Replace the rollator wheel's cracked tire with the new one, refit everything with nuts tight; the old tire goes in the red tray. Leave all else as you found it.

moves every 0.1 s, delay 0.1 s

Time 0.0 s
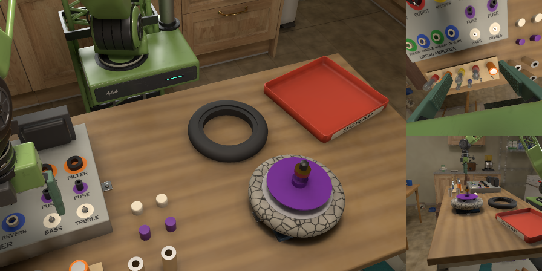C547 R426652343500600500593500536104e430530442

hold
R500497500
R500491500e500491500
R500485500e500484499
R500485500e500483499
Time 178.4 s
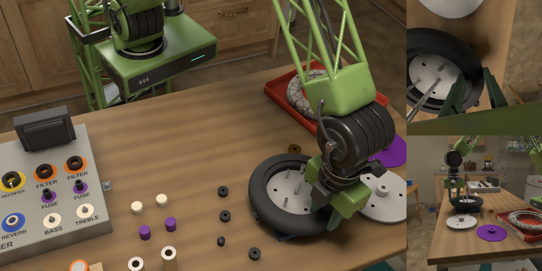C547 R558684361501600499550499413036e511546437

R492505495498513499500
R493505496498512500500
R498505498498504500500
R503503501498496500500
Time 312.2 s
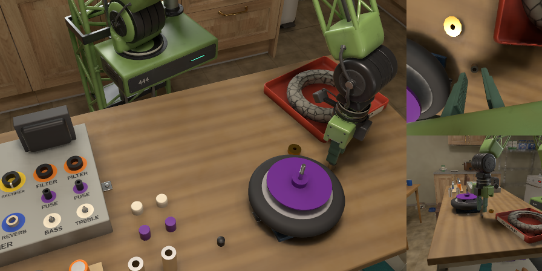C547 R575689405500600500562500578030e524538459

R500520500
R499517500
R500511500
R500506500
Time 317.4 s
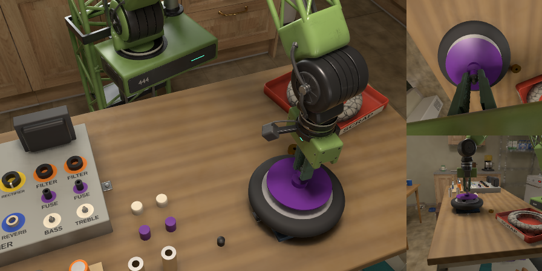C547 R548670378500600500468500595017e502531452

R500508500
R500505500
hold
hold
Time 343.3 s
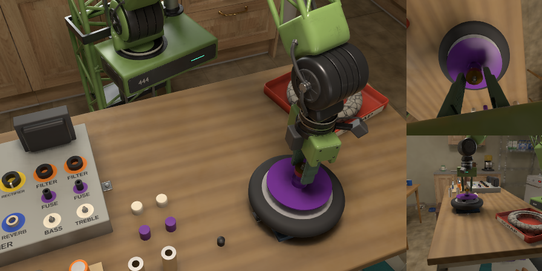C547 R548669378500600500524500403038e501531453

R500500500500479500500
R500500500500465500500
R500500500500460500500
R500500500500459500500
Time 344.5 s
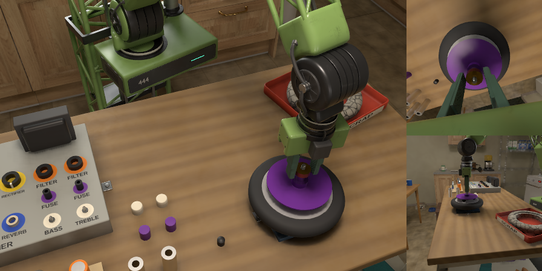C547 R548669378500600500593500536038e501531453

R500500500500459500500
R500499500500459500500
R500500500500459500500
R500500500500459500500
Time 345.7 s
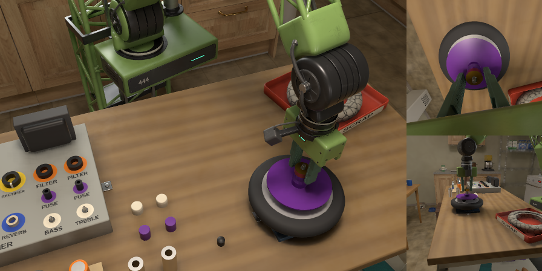C547 R548669378500600500438500579038e501531453

R500500500500459500500
R500500500500459500500
R500500500500459500500
R500500500500459500500
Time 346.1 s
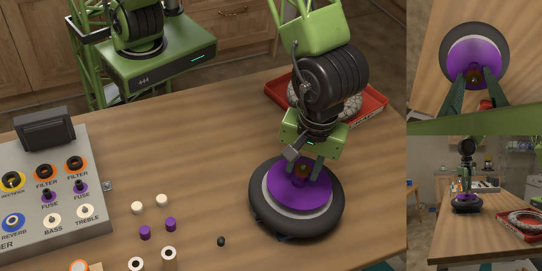C547 R548669378500600500404500528038e501531453

R500500500500458500500
R500500500500458500500
R500500500500467500462
R500500500500483500500
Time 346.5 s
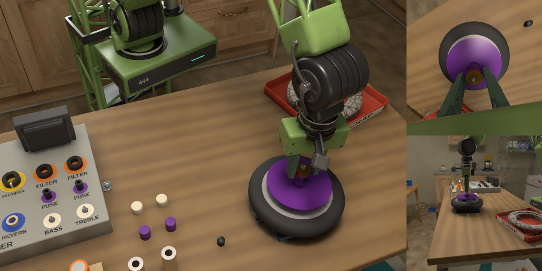C547 R548669378500600500404500471037e501531453

hold
hold
hold
hold
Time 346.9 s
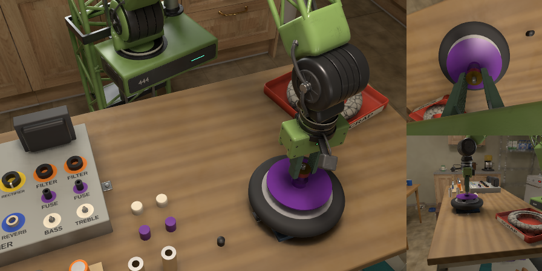C547 R548669378500600500406500467029e501531453

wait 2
R500500500500517500500
R500500500500535500500
R500500500500541500500
R500500500500541500500
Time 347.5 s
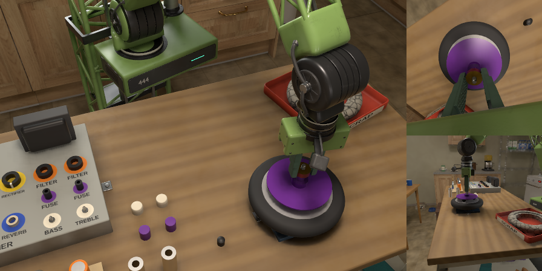C547 R548669378500600500400500500029e501531453

R500500500500541500500
R500500500500542500500
R500500500500542500500
R500500500500541500500
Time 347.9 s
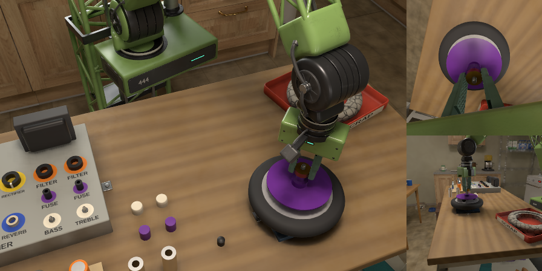C547 R548669378500600500419500558029e501531453

R500500500500541500500
R500500500500541500500
R500500500500541500500
R500500500500541500500
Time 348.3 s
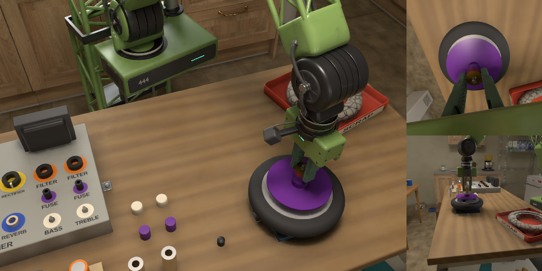C547 R548669378500600500467500595029e501531453

R500500500500542500500
R500500500500542500500
R500500500500541500500
R500500500500541500500
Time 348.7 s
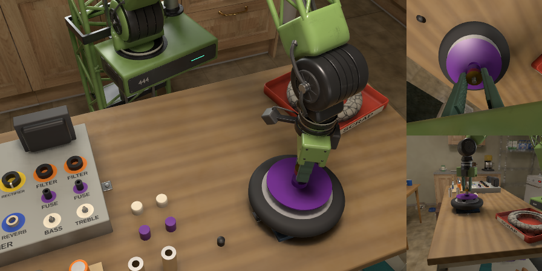C547 R548669378500600500529500596029e501531453

R500500500500541500500
R500500500500541500500
R500500500500541500500
R500500500500542500500
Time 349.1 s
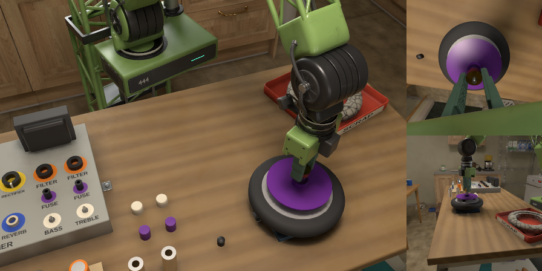C547 R548669378500600500579500561029e501531453

R500500500500542500500
R500500500500541500500
R500500500500541500500
R500500500500541500500
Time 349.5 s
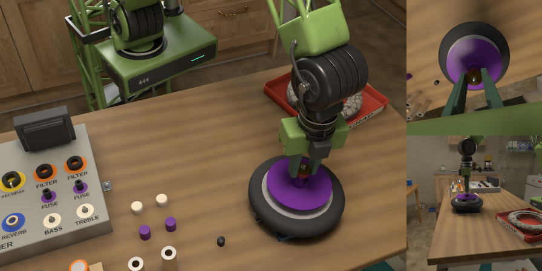C547 R548669378500600500600500503029e501531453

R500500500500541500500
R500500500500542500500
R500500500500542500500
R500500500500541500500
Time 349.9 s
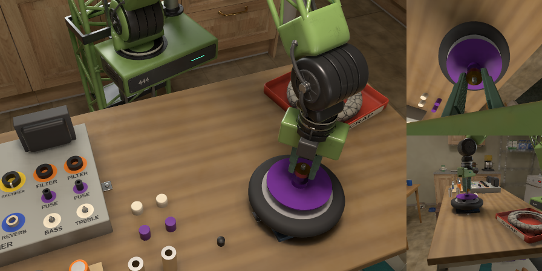C547 R548669378500600500583500444029e501531453

R500500500500541500500
R500500500500541500500
R500500500500541500500
R500500500500542500500
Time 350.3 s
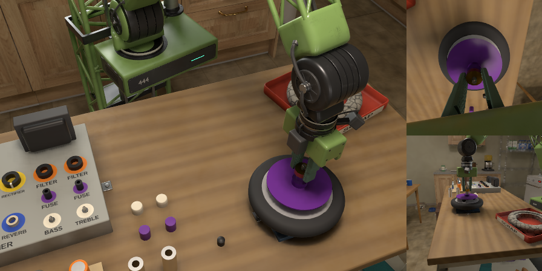C547 R548669378500600500535500406029e501531453

R500500500500542500500
R500500500500542500500
R500500500500542500500
R499500500500543500500
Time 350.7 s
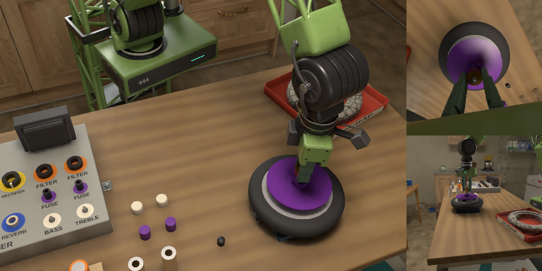C547 R548669378500600500475500403029e501531453

R499500500500533500500
R500500500500516500500
hold
R500500500500502500500
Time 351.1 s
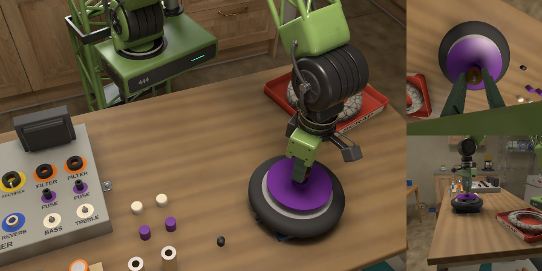C547 R548669378500600500443500418031e501531453

R500500500500502500511
hold
hold
hold
hold
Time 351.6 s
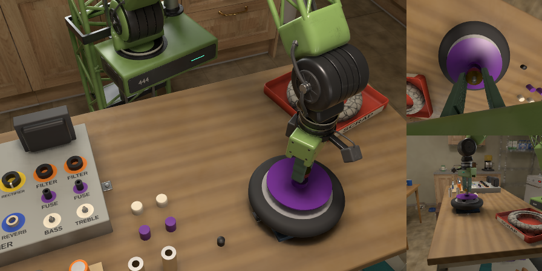C547 R548669378500600500442500418032e501531453

hold
hold
R500496500
R500491500
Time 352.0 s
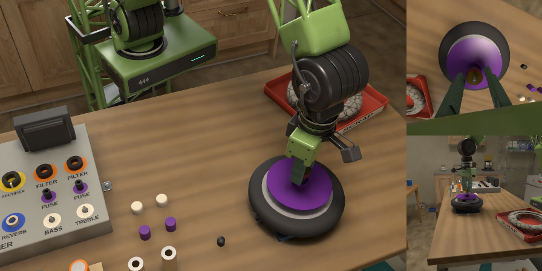C547 R548668378500600500442500419042e501531453

R500483500
R500476500500500500487
R492478496500497500500
R480488488500494500500
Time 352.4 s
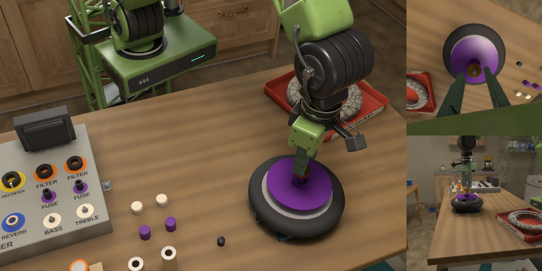C547 R547660378500600500443500418029e498528457

R468501481500490500500
R460511477500487500500
R457519476500485500500
R458525476500484500500
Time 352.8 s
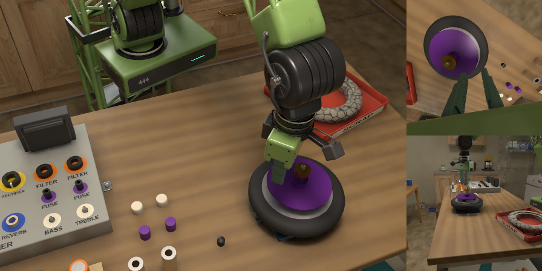C547 R531663368500600500459500409029e491529451

R460528477500484500500
R462530477500485500500
R466532481500485500500
R471533484500485501500
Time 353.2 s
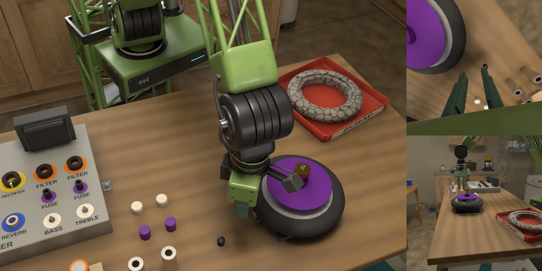C547 R514676359501600501481501402029e485535439

R480529489499485501500
R489523494499485500500
R496514498500487500500
R499509498500491500500
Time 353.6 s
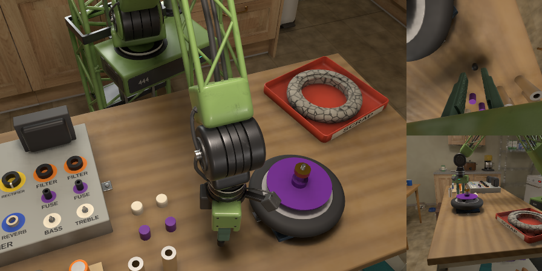C547 R509687356500600500503500400029e484540432

R500504499500495500500
hold
hold
hold
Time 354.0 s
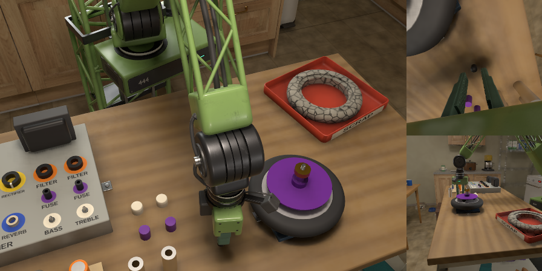C547 R509688355500600500508500400029e484541431

hold
R500501500
R499507501
R499514501
R499520500
R500522500
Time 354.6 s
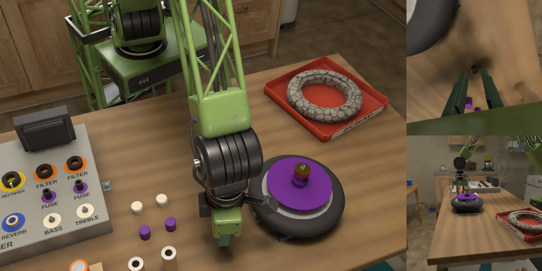C547 R508692356500600500507500400029e484543428

R500517500
R500508500
R500502500
R500501500
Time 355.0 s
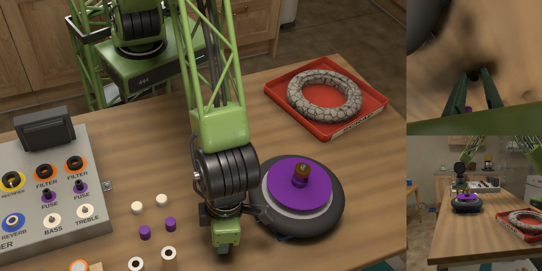C547 R508697356500600500507500400029e485545426

R500500500499500500471
R500500500
R500500500500500500500
hold
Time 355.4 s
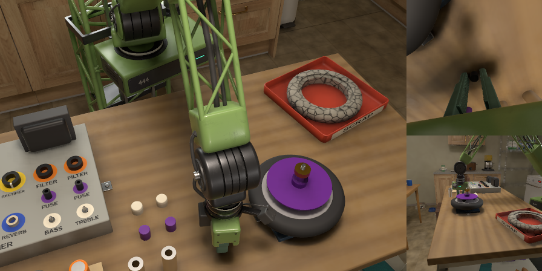C547 R508698356500600500507500400015e485545426

hold
hold
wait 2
R500496500
R501489501500499500500
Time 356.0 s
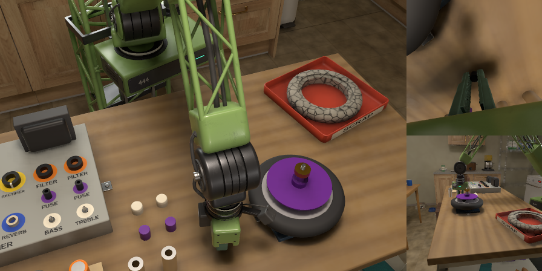C547 R508698356500600500507500400015e485545426

R506474504500496500500
R512461507500492500500
R521455512500488500500
R529457516500486500500
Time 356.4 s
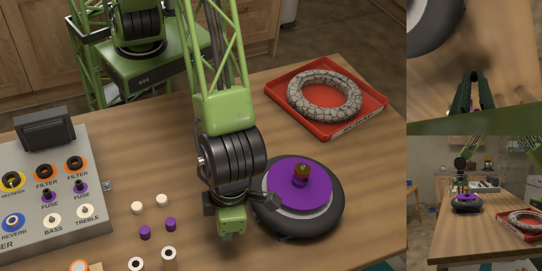C547 R512685358500600500516500401015e486537436

R535460520500485500500
R538462522501485500500
R541467522501485500500
R542471523500484500500
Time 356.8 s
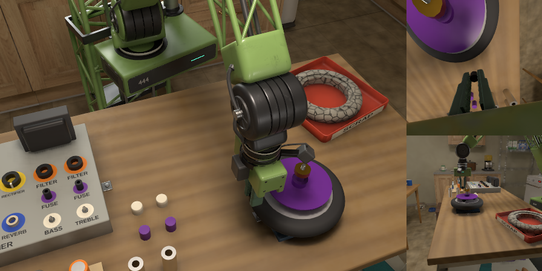C547 R527667367500600500538500407015e491530449

R542476524500484500500
R539483522500485500500
R529494516501485500500
R518501511501485499500
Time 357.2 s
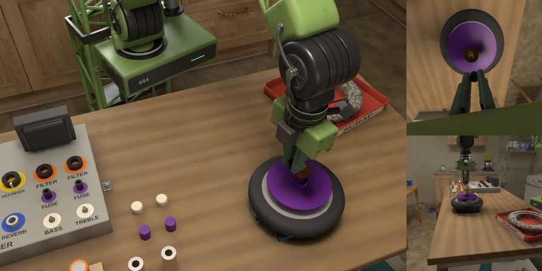C547 R545659376499600499558500419015e497527457

R509505505500489499500
R504505502500493500500
R501503500500496500500
hold
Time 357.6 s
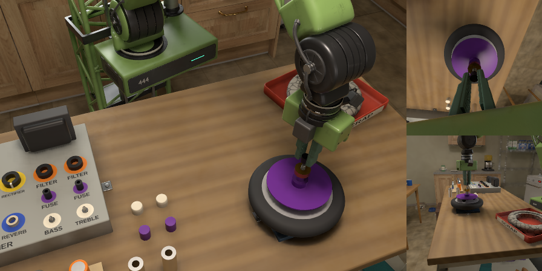C547 R548660379500600500570500428015e499528457

hold
hold
R500503500
R500505500
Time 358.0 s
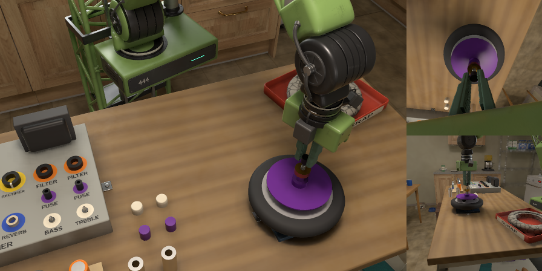C547 R548661378500600500570500429015e499528457

R500506500
R500506500
R500507500
R500507500
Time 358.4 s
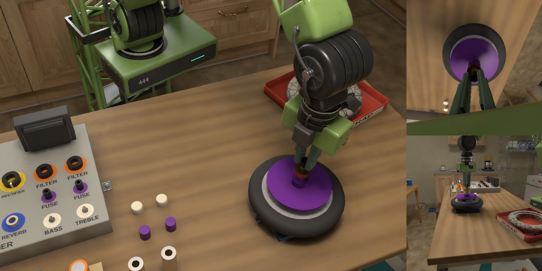C547 R548663378500600500570500429015e500529456

R500505500
R500503500
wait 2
R500505500
R500508500
R500511500
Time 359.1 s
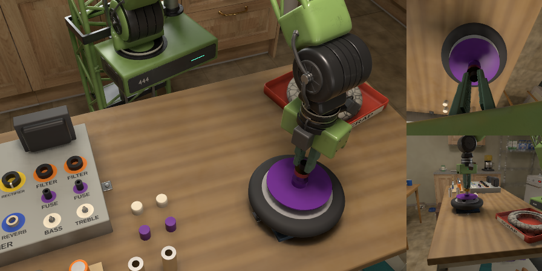C547 R548664378500600500570500429015e500529455

R500513500
R500514500
R500515500
hold
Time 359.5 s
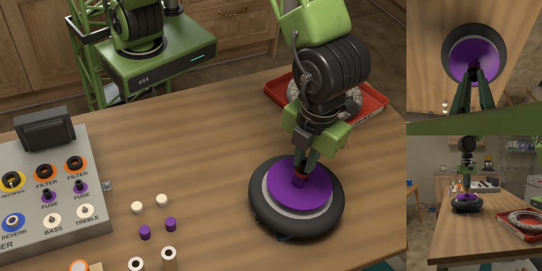C547 R548665378500600499570499429015e500529455

hold
hold
R500508500
R500503500
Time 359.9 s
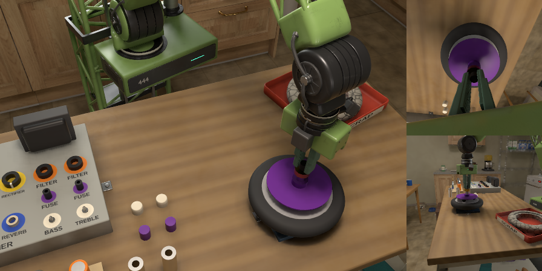C547 R548665378500600500570500429015e500530455

R500500500
R500499500
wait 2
R500499500500500500514
hold
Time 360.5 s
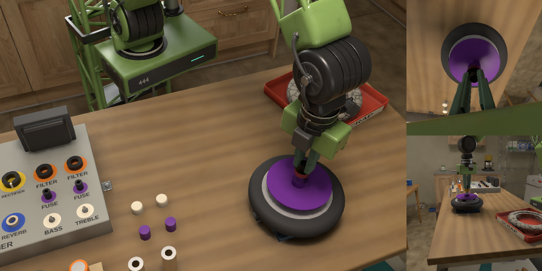C547 R548665378500600500570500429015e500529455

hold
hold
R500493500
R500480500
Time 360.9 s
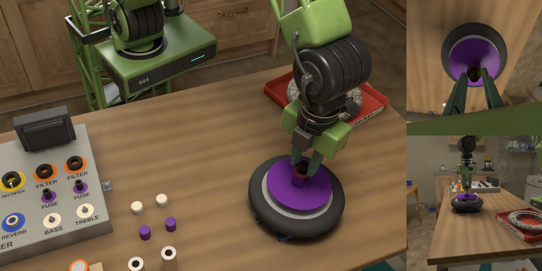C547 R548665378500600500570500429029e500529456

R497465504500500500540
R494454510500500500540
R489451517500500500540
R486456523500500500540
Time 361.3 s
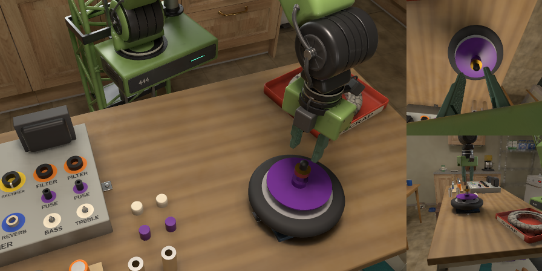C547 R546648381500600500570500429052e493521466

R485468523500500500540
R488481520500500500535
R493493512
R497500506
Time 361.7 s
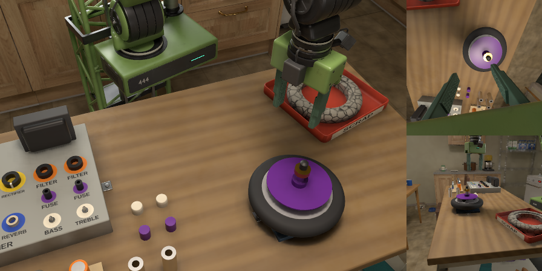C547 R541636390500600499570499429070e487515476

hold
hold
hold
hold
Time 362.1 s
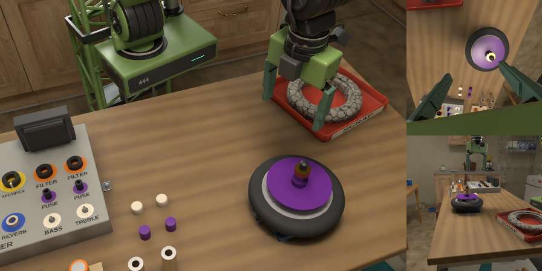C547 R540637391500600499570499429104e487515476

hold
hold
hold
hold
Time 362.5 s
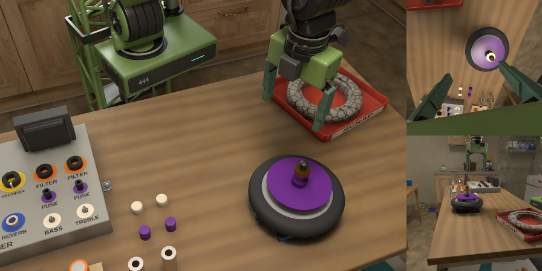C547 R540637391500600499570499429104e487515476

hold
hold
hold
hold
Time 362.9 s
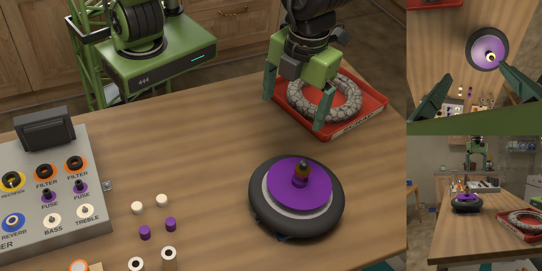C547 R540637391500600499570499429104e487515476

done
